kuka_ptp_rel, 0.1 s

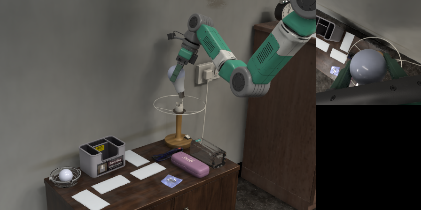R joints -10 27 20 92 13 -106 -44, 561 34 700, 23 33 -92, 66 -74 -10, 67. Torso joints 10. Base. Camera -751 1106 1269, 74 -56 -38, -60 -80 1

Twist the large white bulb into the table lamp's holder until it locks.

PTP_REL {A1 -0.20, A2 -0.28, A3 -0.08, A4 -0.27, A5 -0.28, A6 0.83, A7 0.47}
GRIP(56.7)
